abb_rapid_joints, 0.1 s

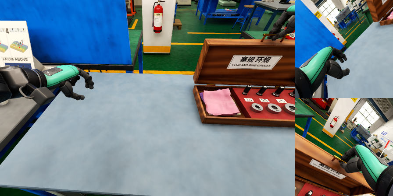R joints 108 64 -84 74 79 -49 14, 684 -427 265, 33 0 -94, 94 0 33, 0, tips 16 42 123, 26 51 126, 5 49 123, -10 43 56, -22 42 51. L joints 61 96 -54 138 56 -37 43, 466 244 153, 33 -11 -94, -89 31 -34, 29, tips 15 -25 124, 24 -69 125, 6 -69 125, -10 -41 66, -22 -40 59. Torso joints 227. Base. Head 4 36. Camera 151 6 441, 71 6 -70, 7 -100 -1
T_ROB_R: MoveAbsJ [107.6,64.2,-84.2,74.5,78.7,-49.3,13.6], vmax, fine, tool0;
T_ROB_R: g_MoveTo 0.0;
T_ROB_R: Set_thumb [15.5,42.2,122.9];
T_ROB_R: Set_index [25.6,51.0,125.7];
T_ROB_R: Set_middle [5.4,49.5,123.3];
T_ROB_R: Set_ring [-10.4,42.7,55.9];
T_ROB_R: Set_little [-22.1,41.6,50.6];
T_ROB_L: MoveAbsJ [61.0,96.3,-54.4,138.4,56.2,-36.8,42.5], vmax, fine, tool0;
T_ROB_L: g_MoveTo 28.9;
T_ROB_L: Set_thumb [15.3,-24.8,124.3];
T_ROB_L: Set_index [24.0,-68.7,125.0];
T_ROB_L: Set_middle [6.1,-68.6,125.5];
T_ROB_L: Set_ring [-10.1,-40.7,66.0];
T_ROB_L: Set_little [-21.9,-39.6,59.2];
Set_torso [226.9];
Set_base [0.0,0.0,0.0];
Set_head [4.0,36.0];

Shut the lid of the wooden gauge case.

T_ROB_R: MoveAbsJ [107.2,68.6,-83.6,80.6,77.6,-48.9,15.6], vmax, fine, tool0;
T_ROB_R: Set_thumb [17.0,61.9,114.0];
T_ROB_R: Set_index [20.3,38.7,120.2];
T_ROB_R: Set_middle [5.2,44.0,120.1];
T_ROB_R: Set_ring [-10.6,43.0,55.8];
T_ROB_R: Set_little [-21.6,41.6,50.9];
T_ROB_L: MoveAbsJ [61.0,96.4,-54.4,138.5,56.2,-36.8,42.6], vmax, fine, tool0;
T_ROB_L: g_MoveTo 28.8;
T_ROB_L: Set_thumb [15.2,-24.5,124.6];
T_ROB_L: Set_ring [-10.1,-40.7,66.1];
T_ROB_L: Set_little [-21.4,-39.7,58.7];
Set_base [0.0,0.2,0.0];
